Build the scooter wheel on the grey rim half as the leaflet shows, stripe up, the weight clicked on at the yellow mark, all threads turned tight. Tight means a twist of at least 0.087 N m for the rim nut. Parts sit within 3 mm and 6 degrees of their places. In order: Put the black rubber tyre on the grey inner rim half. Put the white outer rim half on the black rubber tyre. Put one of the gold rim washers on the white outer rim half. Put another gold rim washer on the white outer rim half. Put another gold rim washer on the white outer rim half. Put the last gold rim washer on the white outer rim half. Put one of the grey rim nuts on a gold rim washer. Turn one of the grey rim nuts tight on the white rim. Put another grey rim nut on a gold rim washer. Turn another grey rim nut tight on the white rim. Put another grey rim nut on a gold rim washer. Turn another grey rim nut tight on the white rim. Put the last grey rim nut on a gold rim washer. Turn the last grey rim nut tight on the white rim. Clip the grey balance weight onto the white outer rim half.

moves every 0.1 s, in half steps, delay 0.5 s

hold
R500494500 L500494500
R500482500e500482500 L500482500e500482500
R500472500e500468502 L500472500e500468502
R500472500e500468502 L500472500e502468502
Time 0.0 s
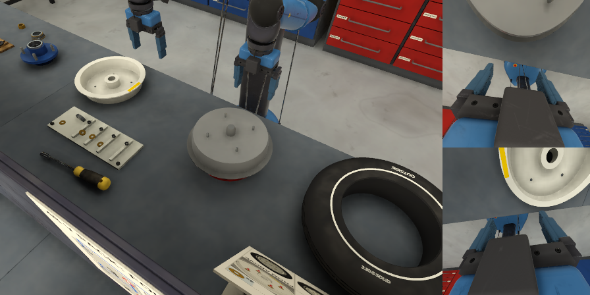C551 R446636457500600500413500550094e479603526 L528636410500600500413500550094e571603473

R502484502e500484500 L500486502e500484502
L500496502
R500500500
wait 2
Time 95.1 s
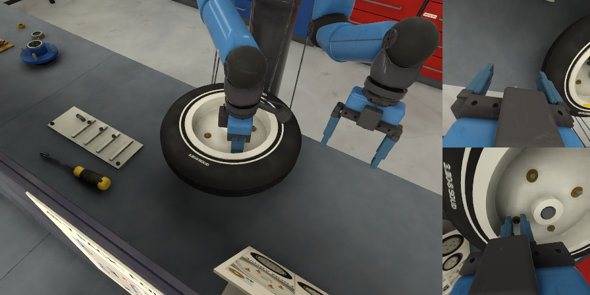C551 R514638358500600500498500600018e496571435 L570620341487597479415500553094e573597426

R500500500498384500500
R500500500500386500500
R500498500500386500500
R500498500500386500500
R500500502500384500500
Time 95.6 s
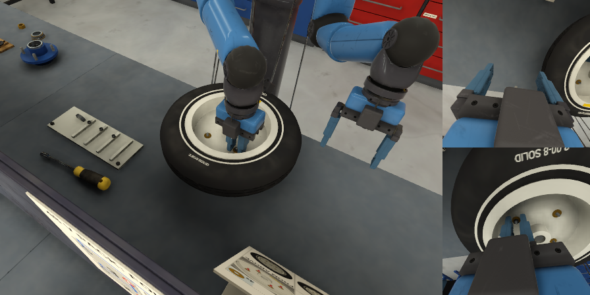C551 R514638358500600501406500534018e495571435 L570620341487597479415500553094e573597426

R500500500500384500500
R500500500500386500500
R500498500500386500500
R500498502500384498500
R500500500500384498500
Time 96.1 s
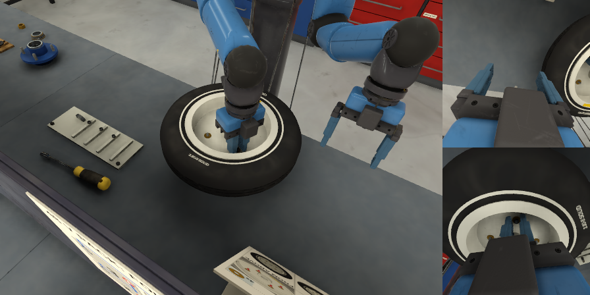C551 R514638358500600500419500441018e495571435 L570620341487597479415500553094e573597426

R500500500500384500500
R500500500498386500500
R500500502498394500482
R500500502500434500500
R500500500500476500500
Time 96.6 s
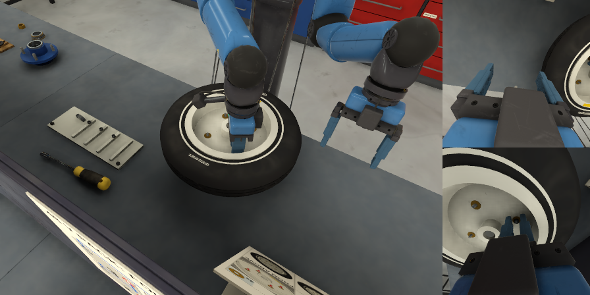C551 R514638358501600501526500403018e495571435 L570620341487597479415500553094e573597426

hold
hold
hold
R500500500500508500500
R500500500500548500500
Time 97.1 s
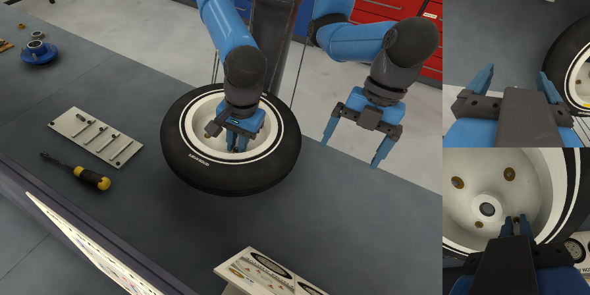C551 R514638358500600500588500453018e495571435 L570620341487597479415500553094e573597426

R500500500500592500500
R500500500500612500500
R498498500500614500500
R498498500500616500500
R498498500502616500500
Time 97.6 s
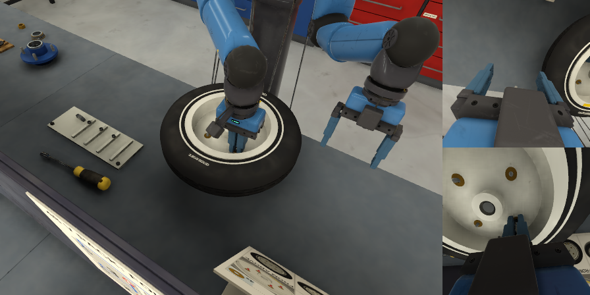C551 R514638358500600500588500453009e495571435 L570620341487597479415500553094e573597426

R500498502502614500500
R500498502500614500500
R500498502500616500500
R498498502502616500500
R498498502502616500500
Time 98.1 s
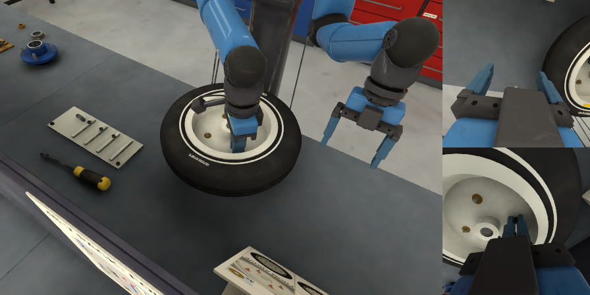C551 R514638358500600500509500400009e495571435 L570620341487597479415500553094e573597426

R500498502500616500500
R500498502500616500500
R500498502502614500500
R500498502502614500500
R500498502500616500500
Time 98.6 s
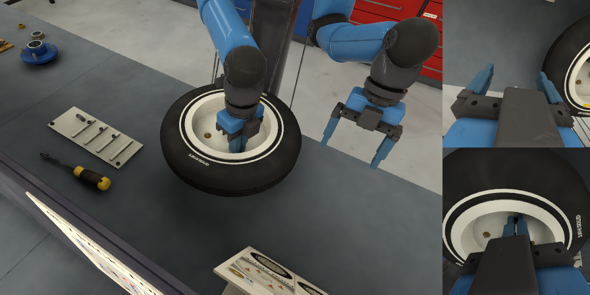C551 R514638358500600500416500446009e495571435 L570620341487597479415500553094e573597426

R500498502500616500500
R500498502500616500500
R500498502500616500500
R500498502500614500500
R500498502500614500500
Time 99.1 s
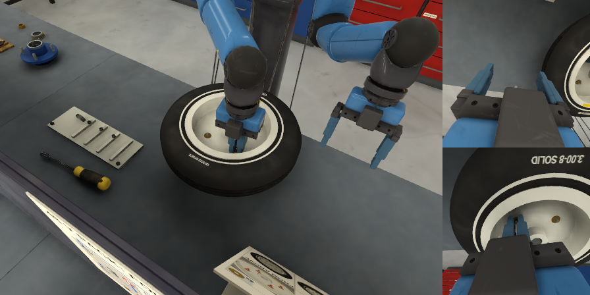C551 R514638358500600500419500559009e495571435 L570620341487597479415500553094e573597426

R500498502500616500500
R500498502500616500500
R500498500500606500500
R500498500500566500500
R500498500500524500500
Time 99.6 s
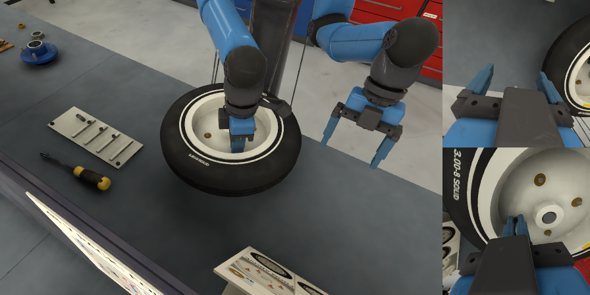C551 R514638358500600500515500599009e495571435 L570620341487597479415500553094e573597426

hold
hold
hold
hold
hold
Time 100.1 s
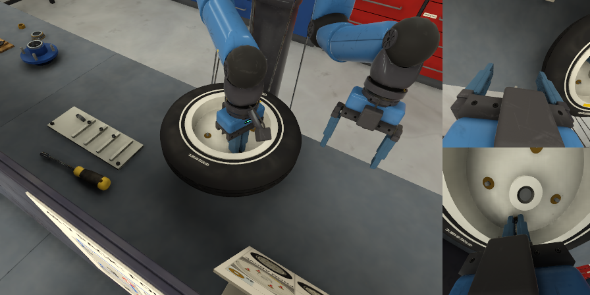C551 R514638358500600500583500556009e495571435 L570620341487597479415500553094e573597426

hold
hold
R500496500500500500510
R500496500500500500509
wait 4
R500502502500474500500
R500502502500428500500
R500500502500396500500
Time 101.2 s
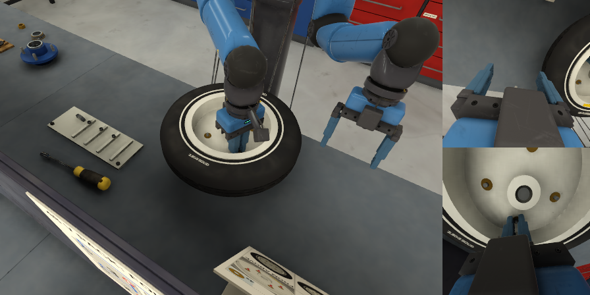C551 R514638358500600500584500555018e495571435 L570620341487597479415500553094e573597426

R500498500500386500500
R500498500500386500500
R500500500500384500500
R500500502500384500500
R500500500500386498500
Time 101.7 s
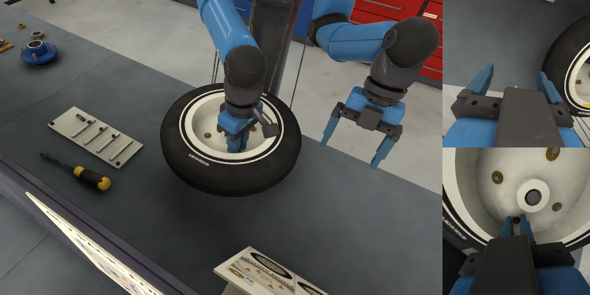C551 R514638358500600500550500587018e495571435 L570620341487597479415500553094e573597426

R500500500500386498500
R498498500500384500500
R500498500500384500500
R500498500500386500500
R500500502500386500500
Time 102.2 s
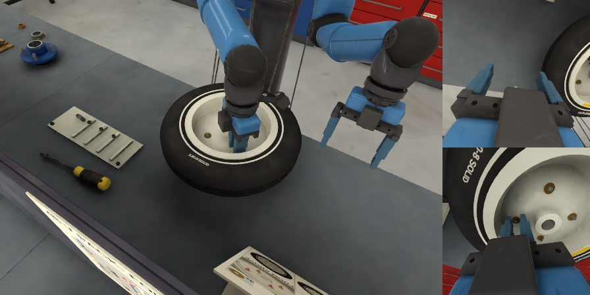C551 R514638358500600500456500590018e495571435 L570620341487597479415500553094e573597426

R500500502500384500500
R500500500500384500500
R500500500498386500500
R500500500498386500500
R500500502500384500500
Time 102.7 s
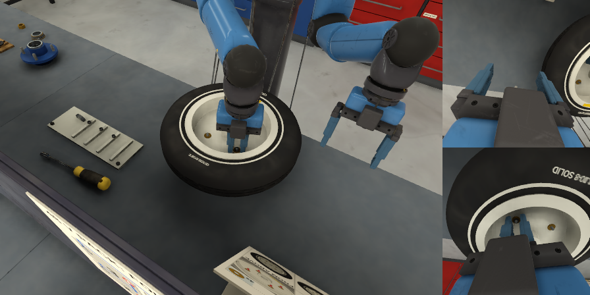C551 R514638358500600500400500503018e495571435 L570620341487597479415500553094e573597426

R500498500500384500500
R500498500500386500500
R500498500500386500500
R500500500500384500500
R500500500500384500500
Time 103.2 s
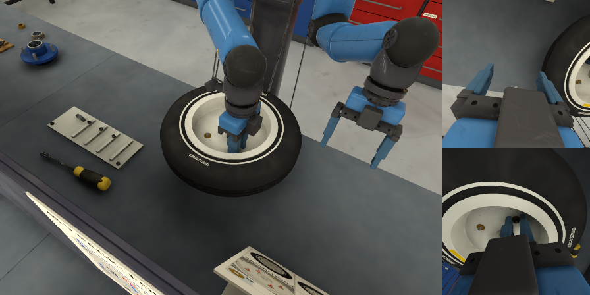C551 R514638358500600500461500408018e495571435 L570620341487597479415500553094e573597426

R500500500500384500500
R500500502500412498482
R500500502500458498500
hold
hold
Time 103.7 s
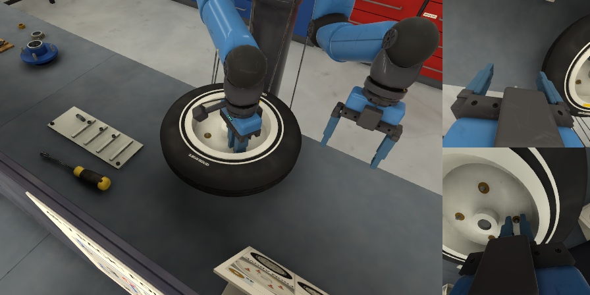C551 R514638358500600501555500417018e495571435 L570620341487597479415500553094e573597426

hold
hold
R498498500500526502500
R498498500500570502500
R498498500500600500500
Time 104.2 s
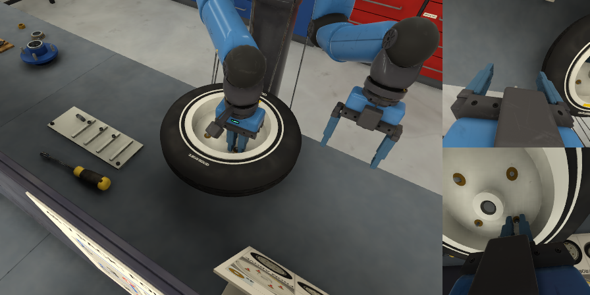C551 R514638358501600501589500455010e495571435 L570620341487597479415500553094e573597426

R498498500500610500500
R498498500500610500500
R498498502500610502500
R498498502500612502500
R498498502500612500500
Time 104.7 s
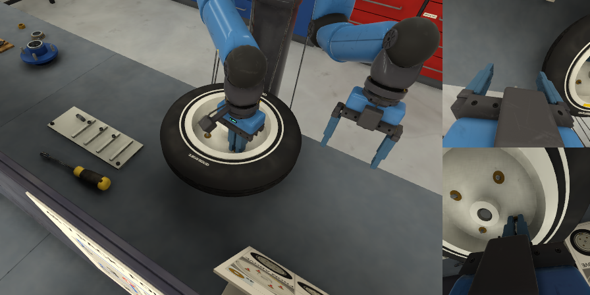C551 R514638358500600501569500427009e495571435 L570620341487597479415500553094e573597426

R498498502500610500500
R498498502502610500500
R498498502502612500500
R498498502502612500500
R498498502502610502500
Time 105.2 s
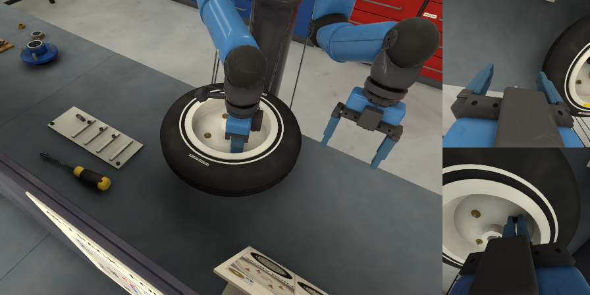C551 R514638358501600500461500408009e495572435 L570620341487597479415500553094e573597426

R498498502502610502500
R500498502500610500500
R500498502500610500500
R500498502500610500500
R500498502500610500500
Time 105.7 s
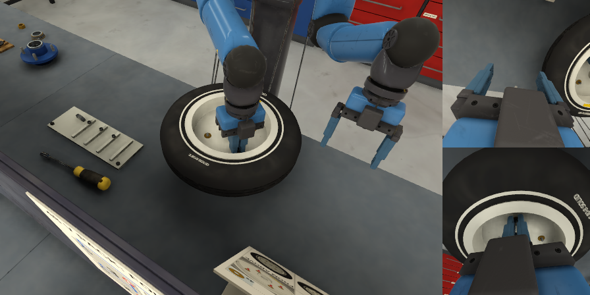C551 R514638358501600500402501478009e495571435 L570620341487597479415500553094e573597426

R500498502500612500500
R500498502500612500500
R500498502500612500500
R500498502500612500500
R500498502500586500500
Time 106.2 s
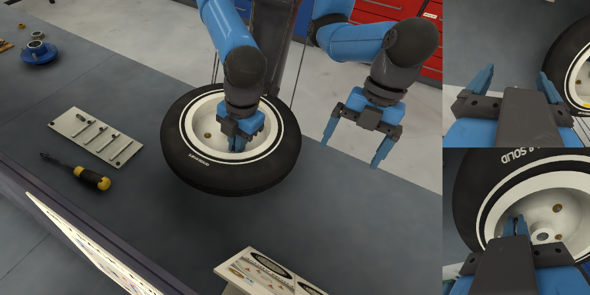C551 R514638358500600500432500573009e495571435 L570620341487597479415500553094e573597426

R500498502500542500500
hold
hold
hold
hold
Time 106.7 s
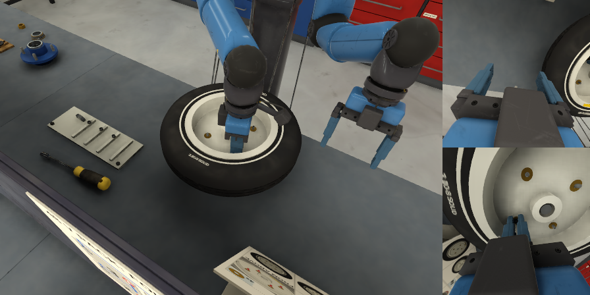C551 R514638358500600500532500595010e495572435 L570620341487597479415500553094e573597426

R500498502500500500510
R500498502500500500508
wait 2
R500490500
R498476500
R488458502500494500500
R470444510502486500500
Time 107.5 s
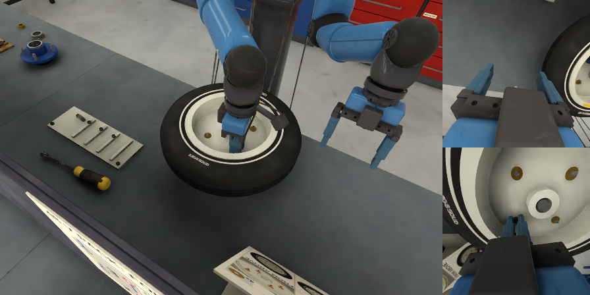C551 R514638358500600500537500593020e495572435 L570620341487597479415500553094e573597426

R442450519502474500500
R414472529500462500500
R394490535500452500500
R384498537502446500500
R382500537502444500503
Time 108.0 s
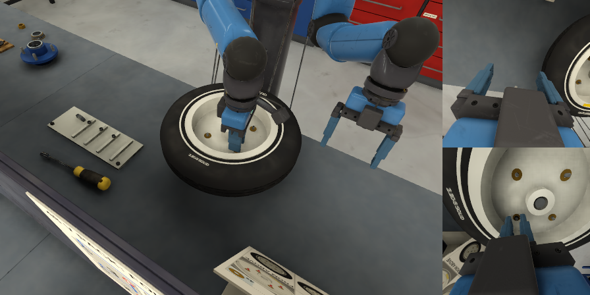C551 R513633358500600500535500594018e495572436 L570620341487597479415500553094e573597426

R382502537500446500500
R382504539500446502500
R382506539500444502500
R380520539502444502500
R380540537502446500500
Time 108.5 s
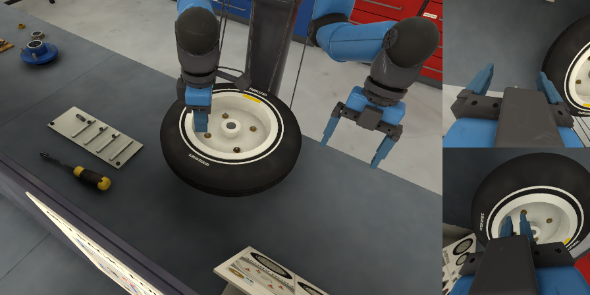C551 R486625367501600500494500600018e481582446 L570620342487597479415500553094e573597426

R384562537500448500500
R390578535500448502500
R408584531500456502500
R432582523500468502500
R460568512500480502500
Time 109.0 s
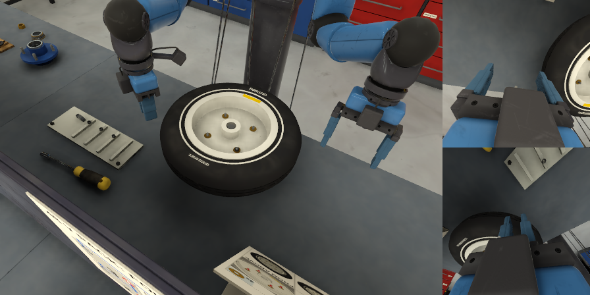C551 R457627376500600500449500586021e472585453 L570620341487597479415500553094e573597426

R484546504
R496524502
R500508500498500500500
R502502500
hold
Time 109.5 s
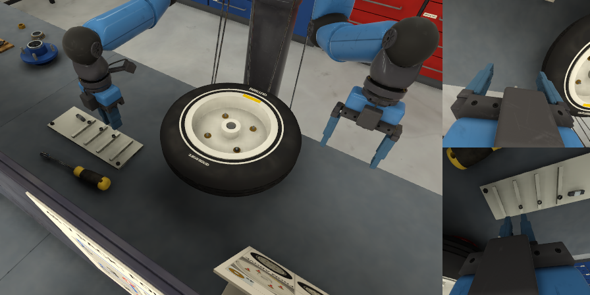C551 R429650385500600501417500556021e462586457 L570620342487597479415500553094e573597426

hold
hold
hold
hold
hold
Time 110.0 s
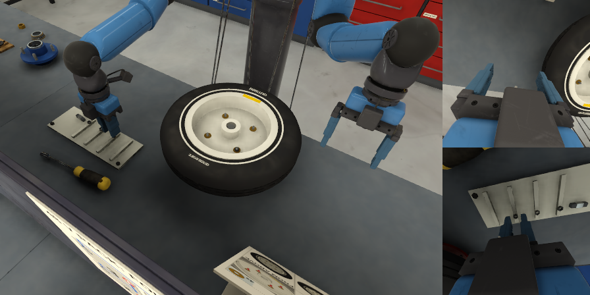C551 R428654385500600500416500554021e462586457 L570620341487597479415500553094e573597426

R500504500
R500510498
R500516498
R502518498
R502516498
R500510498
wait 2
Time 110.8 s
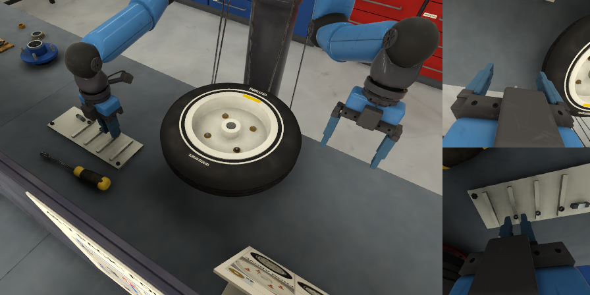C551 R428656385500600500416500554021e462586456 L570620342487597479415500553094e573597426

R500500502500500502479
hold
hold
hold
hold
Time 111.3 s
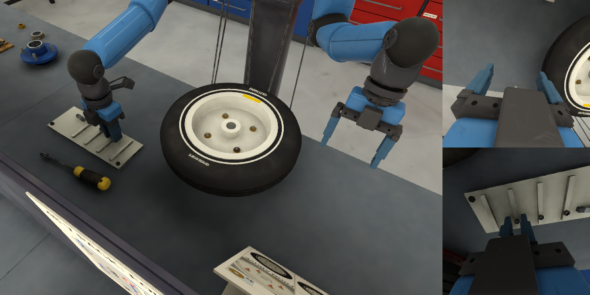C551 R429659385500600500416500554021e461585456 L570620341487597479415500553094e573597426

hold
hold
hold
R502482500500498500500
R508462500500492500500
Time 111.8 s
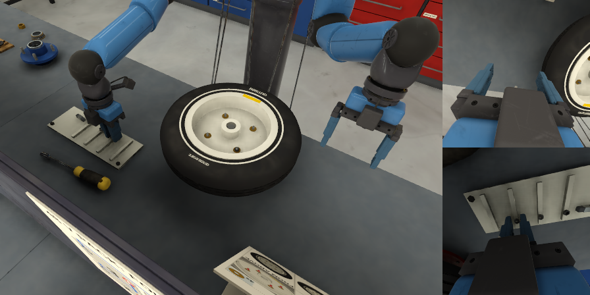C551 R429659385499600500416499554010e462585456 L570620341487597479415500553094e573597426

R522434500500474500500
R536414502500452500500
R554404504500428498500
R568404503502410498500
R574416501502402500500
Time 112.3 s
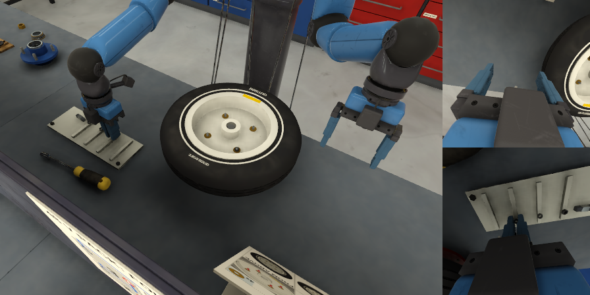C551 R429657385499600500415499553009e462586456 L570620341487597479415500553094e573597426

R574432501502400500500
R576460503502400500500
R576484503500400498500
R574498503500400498500
R574500501500400500500
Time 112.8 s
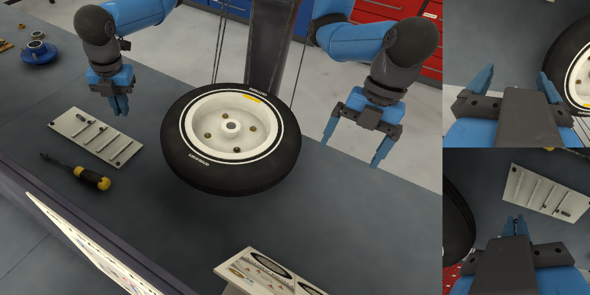C551 R444631385499600499401499485009e468589460 L570620342487597479415500553094e573597426

R574500501500402500500
R574500503500402500500
R574500503500402500500
R574498501500402500500
R574498501500402498500
